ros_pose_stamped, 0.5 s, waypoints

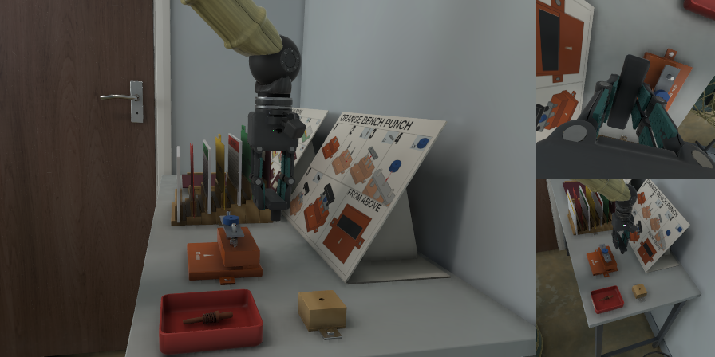R 766 47 120, 1 0 -100, -100 -10 -1, 31. Camera 673 -664 287, 12 98 -18, 99 -11 3
pose: {position: {x: 0.7660, y: 0.0467, z: 0.1204}, orientation: {x: -0.740, y: 0.672, z: -0.002, w: 0.003}}
gripper: {position: 0.0307}

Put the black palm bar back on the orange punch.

pose: {position: {x: 0.6966, y: 0.0402, z: 0.1262}, orientation: {x: -0.740, y: 0.672, z: -0.001, w: 0.001}}
gripper: {position: 0.0211}
